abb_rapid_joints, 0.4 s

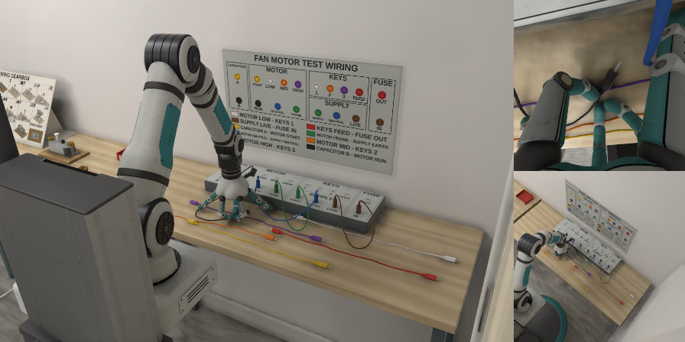R joints -11 32 114 0 34 165, 531 96 3, 0 0 -100, -90 -44 0, 14, tips 0 -15 132, 110 -36 132, 9 12 133, -8 12 133, -113 -37 129. Torso joints 604. Base. Camera -489 -626 814, 75 47 -46, 50 -86 -5
MoveAbsJ [-11.3,32.0,114.1,0.4,33.6,165.0], vmax, fine, tool0;
g_MoveTo 13.6;
Set_thumb [0.0,-14.9,132.5];
Set_index [109.5,-35.7,132.2];
Set_middle [8.9,12.1,132.5];
Set_ring [-8.3,12.0,132.6];
Set_little [-112.6,-36.9,129.3];
Set_torso [603.7];
Set_base [0.0,0.0,0.0];

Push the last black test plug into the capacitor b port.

g_MoveTo 0.0;
Set_thumb [0.0,-6.5,132.6];
Set_index [112.9,-36.7,128.8];
Set_middle [4.0,5.7,132.8];
Set_ring [-3.8,5.2,132.9];
Set_little [-112.6,-36.9,129.4];
Set_base [0.1,0.1,0.0];
